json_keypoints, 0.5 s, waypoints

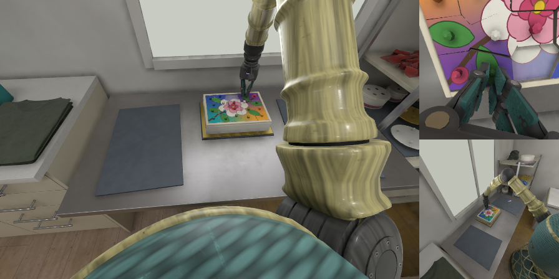R 689 -613 879, 0 0 -100, 79 62 0, 11. Base. Head -32 50. Camera 116 -41 1430, 55 -34 -77, -52 -85 0
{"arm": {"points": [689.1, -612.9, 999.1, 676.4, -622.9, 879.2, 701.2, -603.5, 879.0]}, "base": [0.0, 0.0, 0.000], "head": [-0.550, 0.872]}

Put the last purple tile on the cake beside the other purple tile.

{"arm": {"points": [688.5, -612.8, 998.5, 671.7, -626.0, 878.6, 704.5, -600.4, 878.4]}}
